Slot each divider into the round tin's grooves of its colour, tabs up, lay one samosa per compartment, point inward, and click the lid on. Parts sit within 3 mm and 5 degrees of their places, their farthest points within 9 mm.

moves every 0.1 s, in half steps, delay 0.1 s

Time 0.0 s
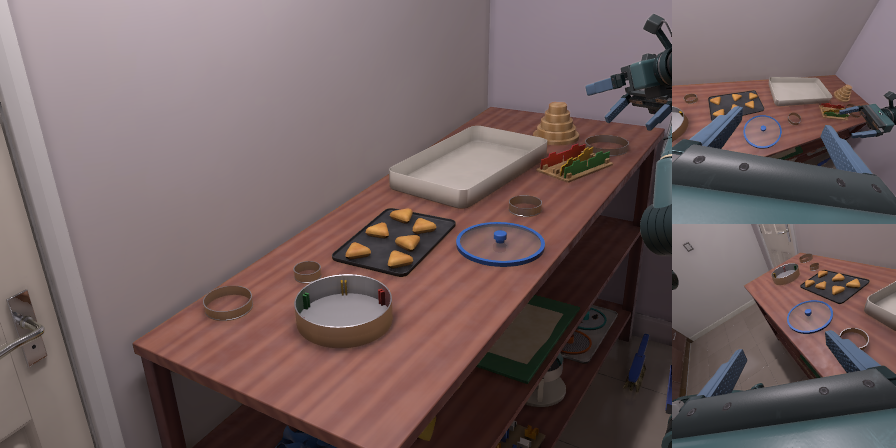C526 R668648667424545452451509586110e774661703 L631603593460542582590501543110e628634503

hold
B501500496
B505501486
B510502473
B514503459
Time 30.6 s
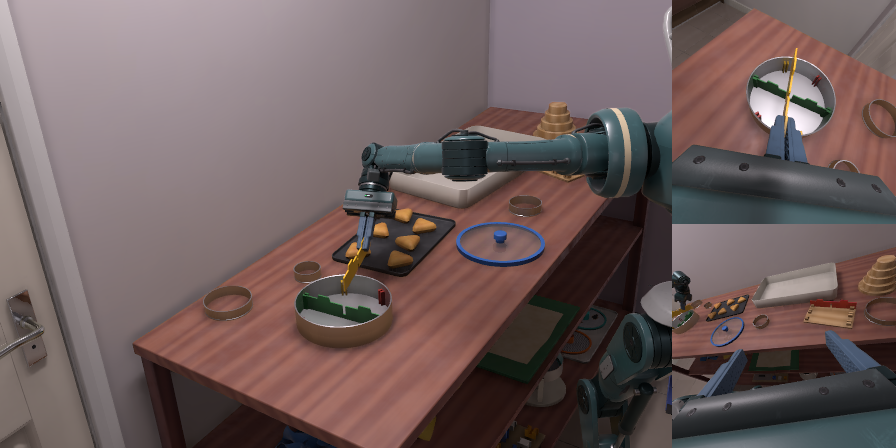C526 R718648692417545533542509591110e809660627 L503686592481569430404500527002e555626572

L456518450500466500500
L470530464498476500500
L483538482498488500500
L495526495
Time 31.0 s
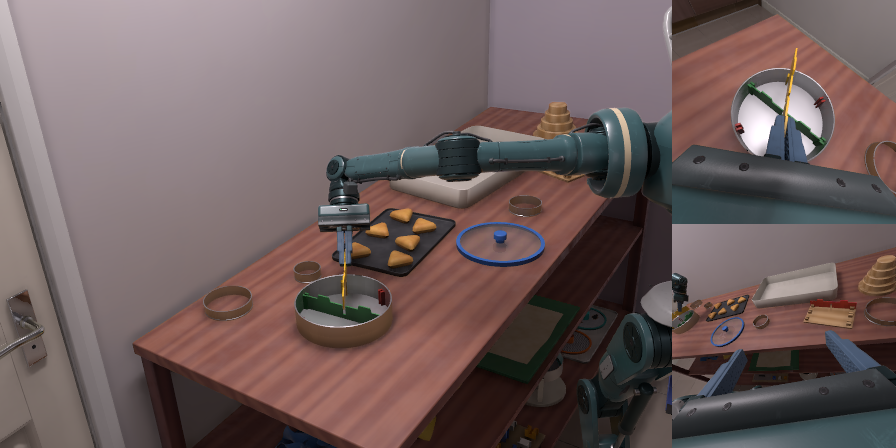C526 R718648692417545533541509591110e809660627 L494690583498568427400500503002e553630580

hold
L500500500
hold
hold
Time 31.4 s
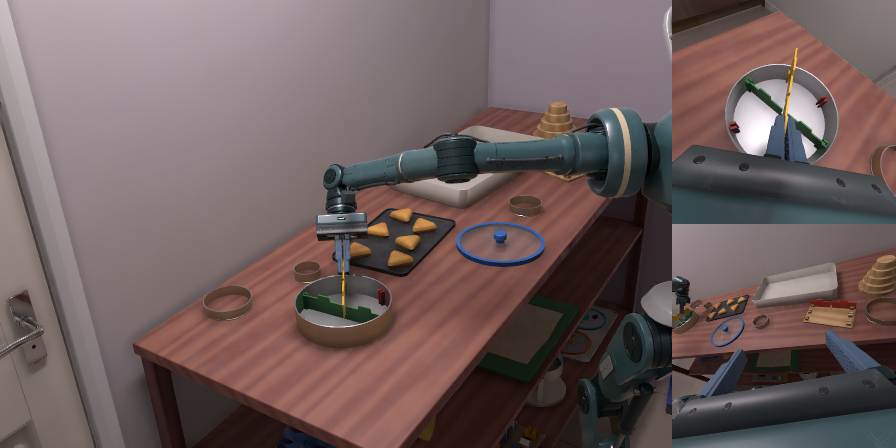C526 R718648692417545533541509591110e809660627 L493693582499568427400500501002e553631582

hold
L498508500
L496518499502500500500
L496522499
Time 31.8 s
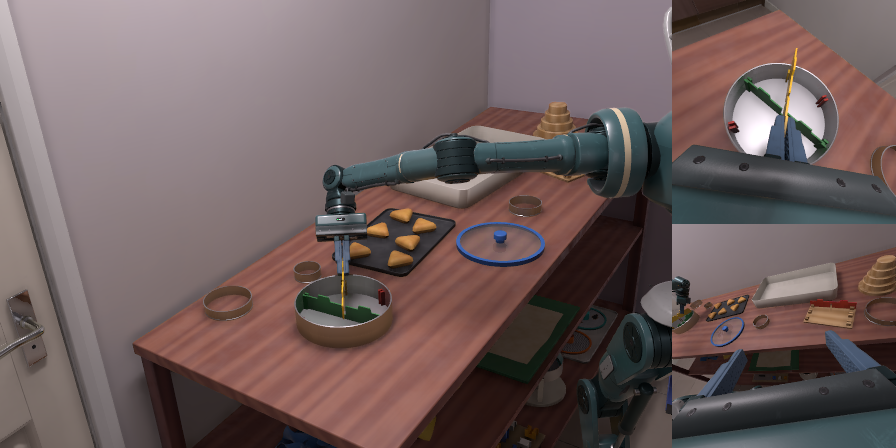C526 R718648692417545533541509591110e809660627 L493694582499568427400500502002e553632582

L498520498
L500520500
L500520500
L500524500
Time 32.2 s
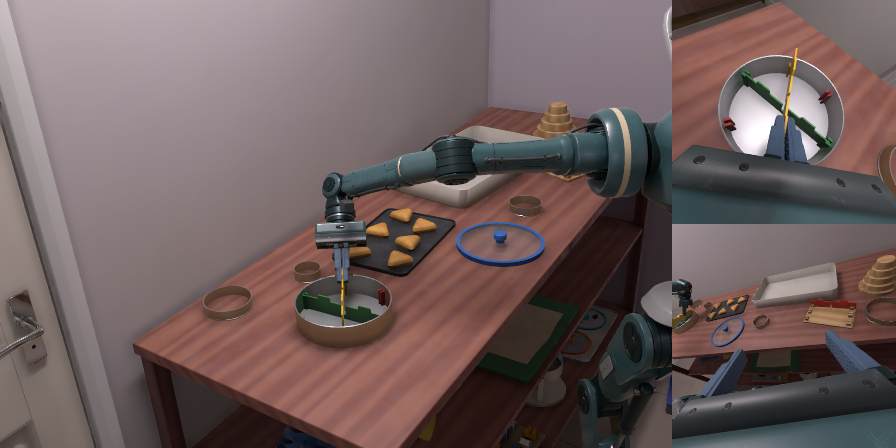C526 R718648692417545533541509591110e809660627 L493699582499569427400500501002e552633584

L500526500
L500528500
L500530502
L500530502
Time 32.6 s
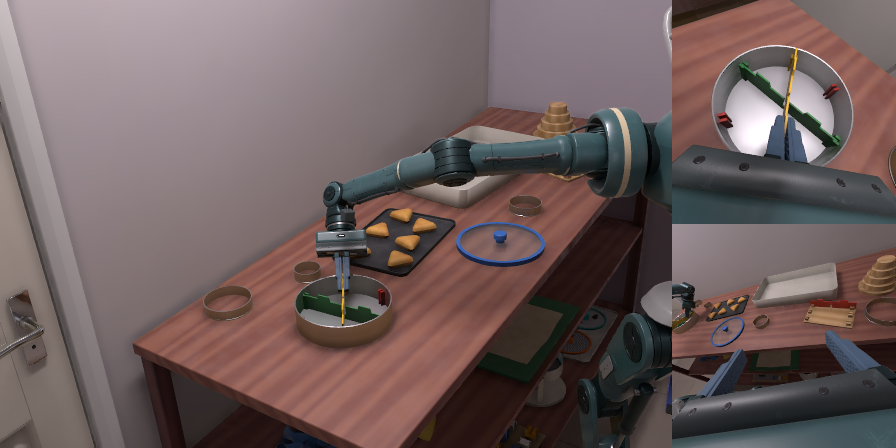C526 R718648692417545533541509591110e809660627 L493704582499569427400500501002e552635587

L500526500
L500518502
hold
hold
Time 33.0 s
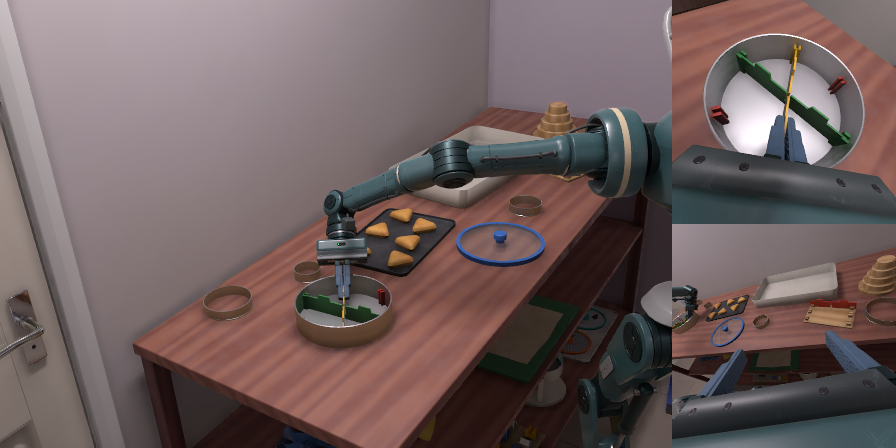C526 R718648692417545533541509591110e809660627 L493709582499568427400500501002e552637590

hold
L500500500502502500518
hold
hold
hold
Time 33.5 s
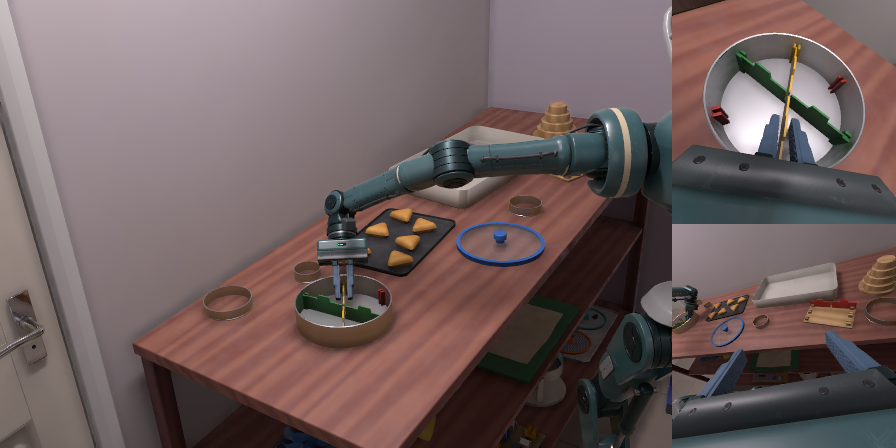C526 R718648692417545533541509591110e809660627 L493709582499568427400500502019e552637589

hold
hold
L500490502
L501474504
L501456506
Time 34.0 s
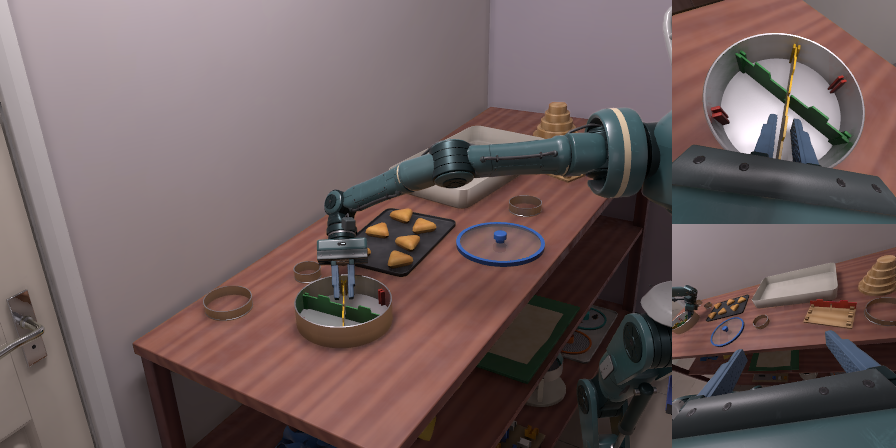C526 R718648692417545533541509591110e809660627 L493708582499569427400500502020e552636589

L501440506
L500438502500498500500
L500448500
L500468500
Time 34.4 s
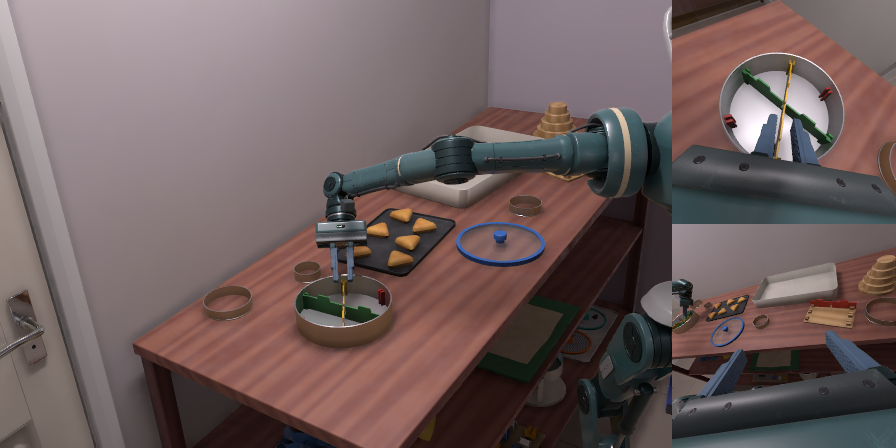C526 R718648692417545533542509591110e809660627 L493697583499569428400500502020e552632584

L500486500
hold
hold
hold
B502496500
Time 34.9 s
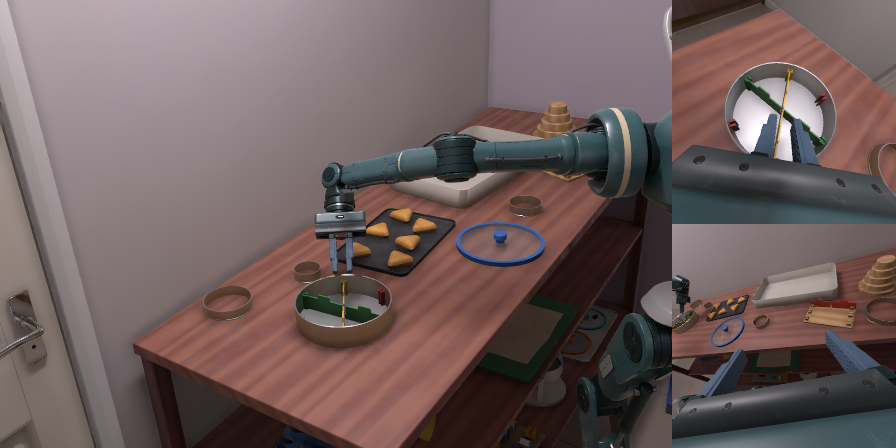C526 R718648692417545533541509591110e809660627 L493693583499569427400500502020e552631583

B505490500
B508482499
B510476499
B512470499
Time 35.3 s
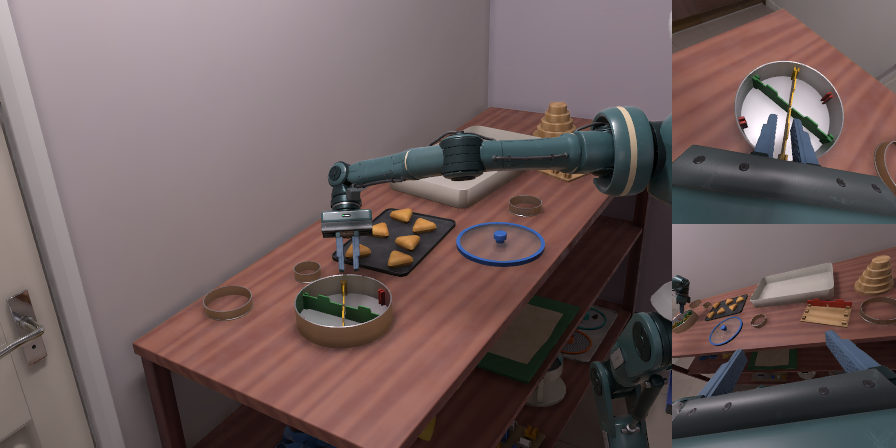C526 R723648694417545534542509590110e813660628 L498693585499569427400500502020e556631585

B514467499
B515466498
B515466498
B514467499
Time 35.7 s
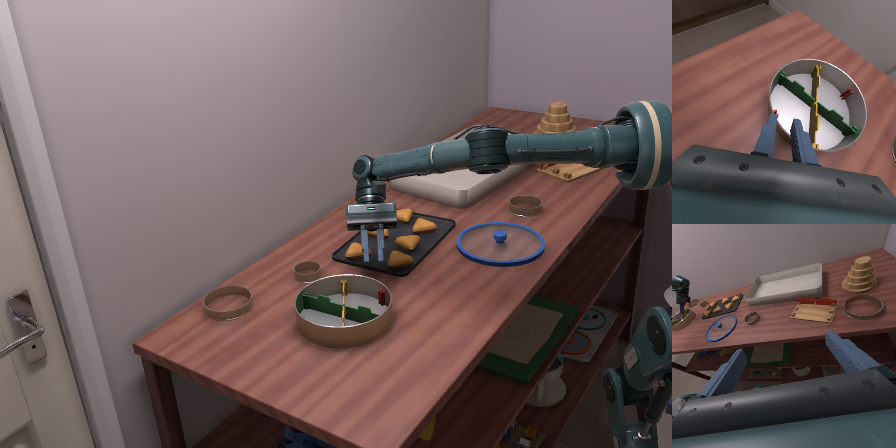C526 R738648700417545534542509590110e827660633 L512693592499569427400500502020e570631591

B513471499
B510477499
B508482499
B505489500
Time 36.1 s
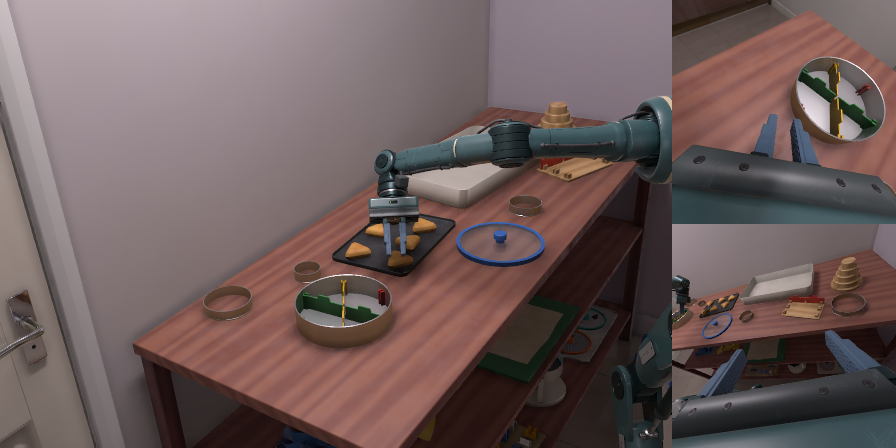C526 R750648704417545534542509590110e839660638 L524693598498569427400500502020e582631597

hold
hold
hold
hold
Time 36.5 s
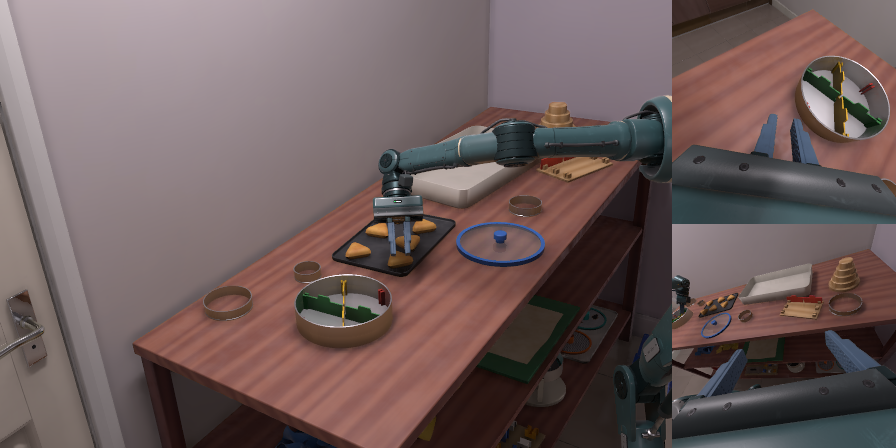C526 R751648705417545534542509590110e842660639 L525693598498569427400500502020e585631598

hold
hold
hold
L508500515500510500508
L519500529500522500500
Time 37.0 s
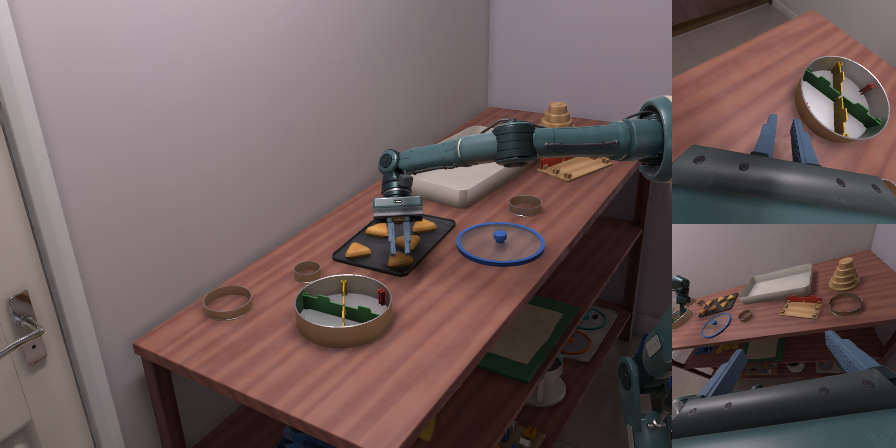C526 R751648705417545534542509590110e842660639 L525693598498569427400500502020e585631598

L527500542502532498500
L532498547502536498500
L535500553502540498500
L535500555500540498500
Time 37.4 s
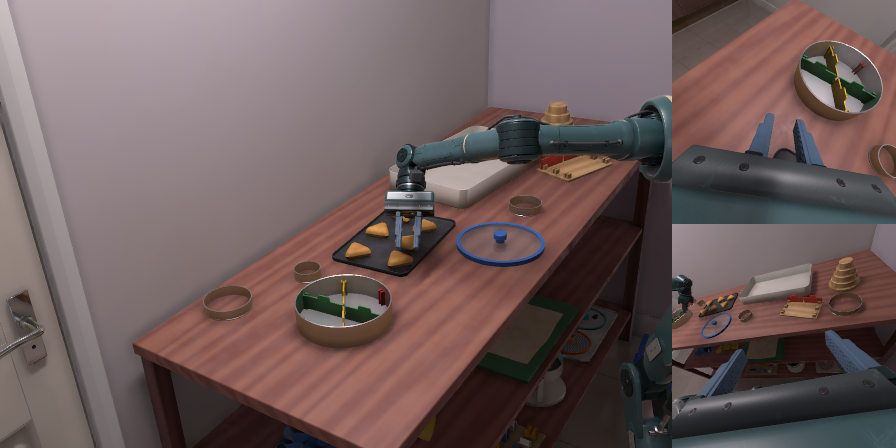C526 R751648705417545534542509590110e842660639 L530693606484569430403501523028e586628593

L533500555500540498500
L534500557502538498500
L536500557502538498500
L536500557502540498500e501502494
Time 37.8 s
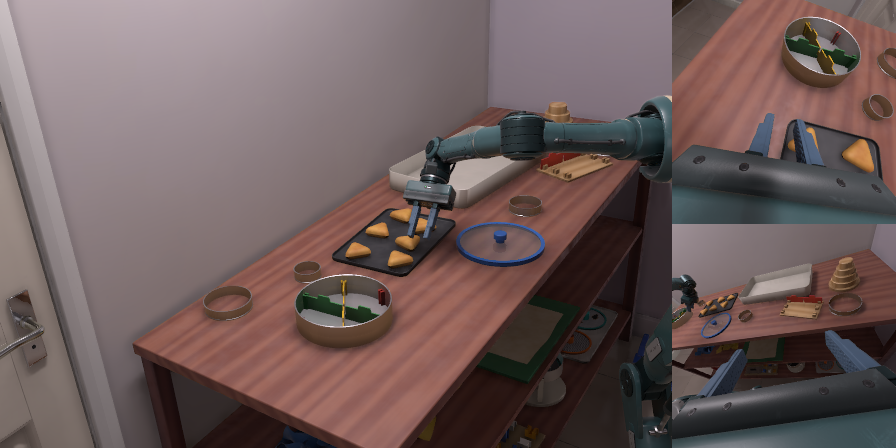C526 R751648705417545534542509590110e842660639 L538693618465570437413502550028e587625590

L535502555502540498500
L537502555502538498500
L538500557500538498500
L536500559500540498500
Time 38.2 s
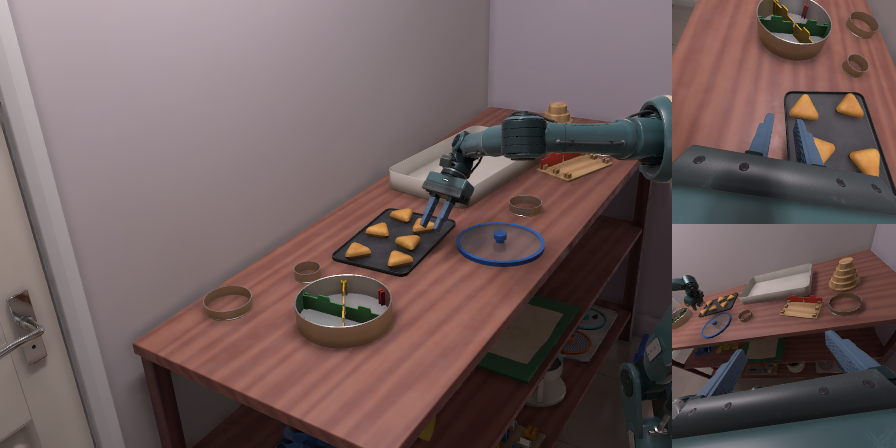C526 R751648705417545534542509590110e842660639 L546693630450571451431502573028e587625589

L536500559502540498500
L538500559502540498500
L540500558502540498500
L540500560502540498500
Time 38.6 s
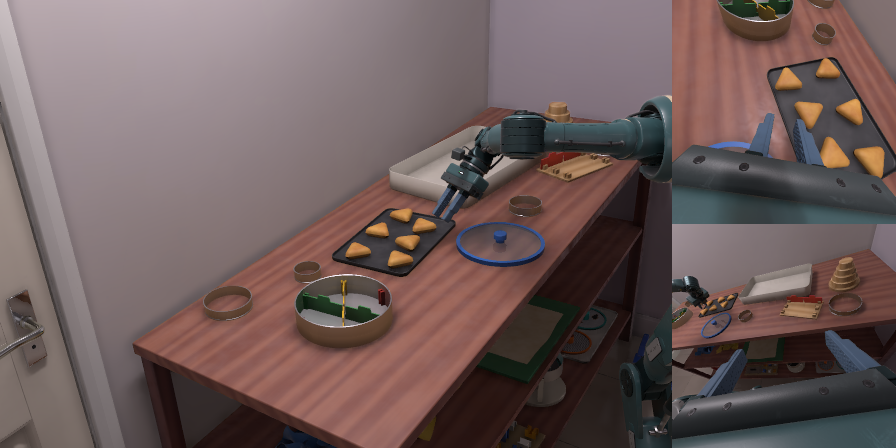C526 R751648705417545534542509590110e842660639 L554693642439572467455503589028e587625590

L540500558502540498500
L540500558502538498500
L540500558502538500500
L540502560502540500500
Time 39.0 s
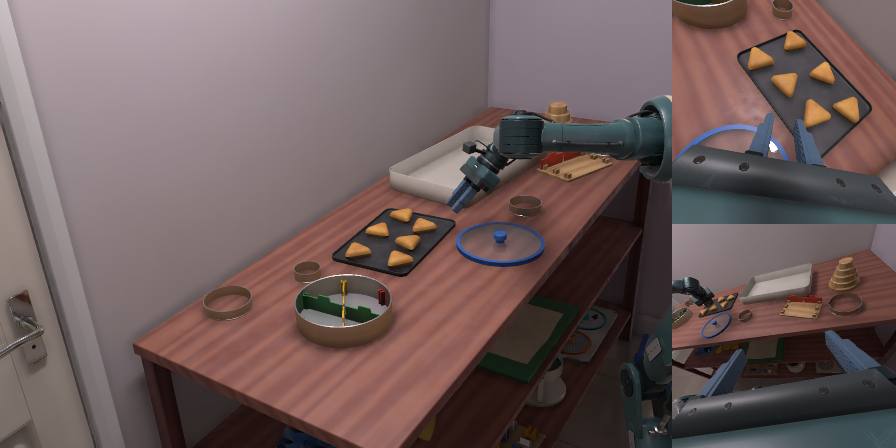C526 R751648705417545534542509590110e842660639 L562693654434574487483502598028e586625592

L540500558500540498500
L542500560500540498500
L544500560502540498500
L544500560502540498500
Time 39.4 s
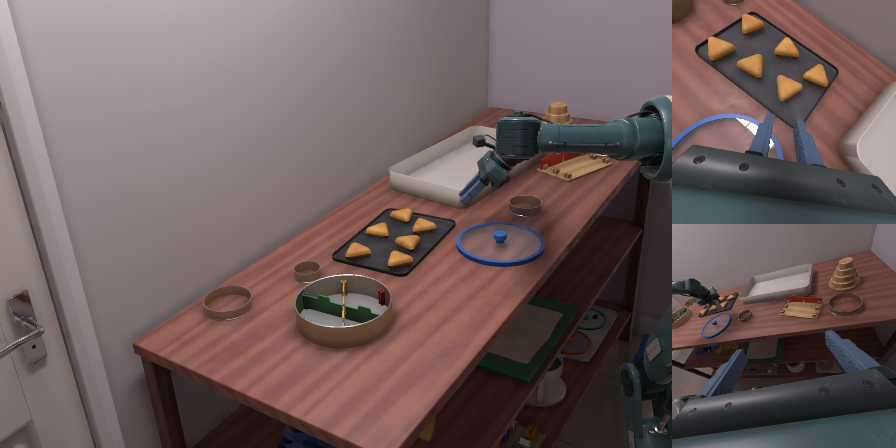C526 R751648705417545534542509590110e842660639 L571693667433574507512502599028e586627596

L544500558500540498500
L544500558500540498500
L544500560500540500500
L544500558500540500500
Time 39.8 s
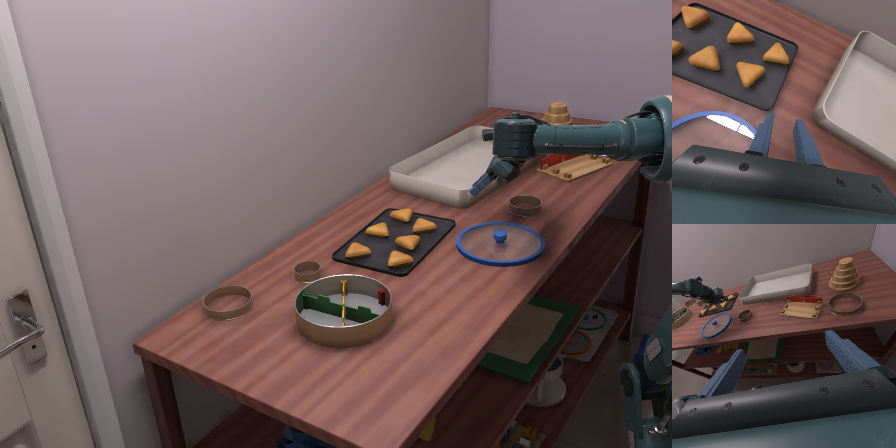C526 R751648705417545534542509590110e842660639 L580693679439575526540501592028e585629599

L546500557500540498500
L546500557500540498500
L546500557500538500500
L546500557498540500500
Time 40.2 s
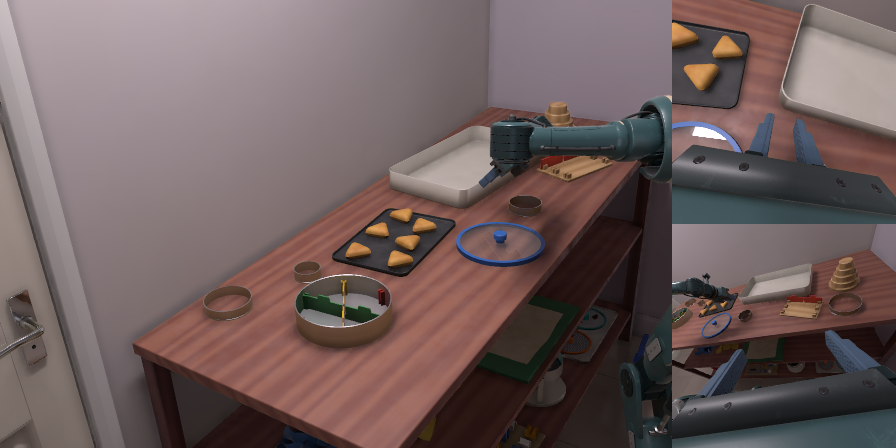C526 R751648705417545534542509590110e842660639 L590693691450576542565501576028e584632603

L547500555498540500500
L547498555498540500500
L547500555498540500500
L547500555498540498500
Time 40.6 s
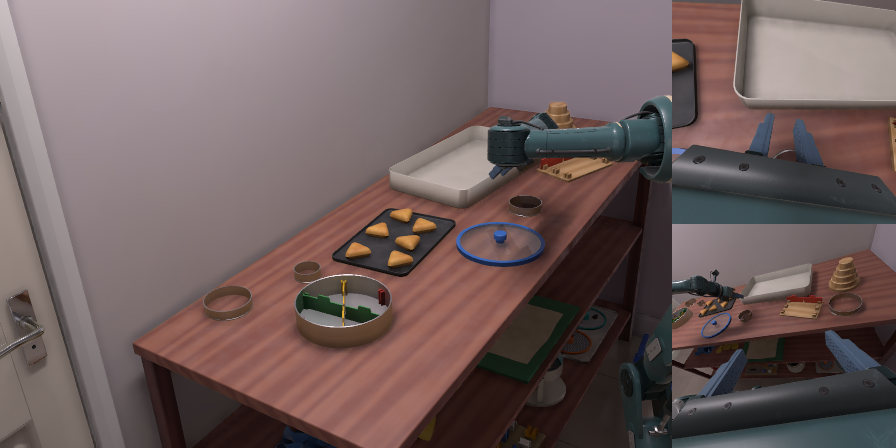C526 R751648705417545534542509590110e842660639 L600693703463576553584502554028e584636609

L547500555498540498500
L547500555498540500500
L547500553498540500500
L547498553498538500500
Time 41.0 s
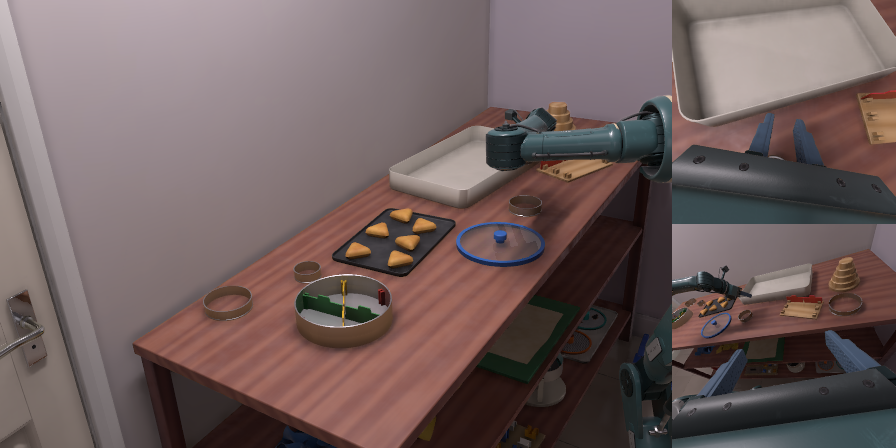C526 R751648705417545534542509590110e842660639 L610693715481577560596502528028e585641616

L549498553498540500500e509518543
L549500553498540500500e509514541
L547500551498540500500
L549502551498540500500
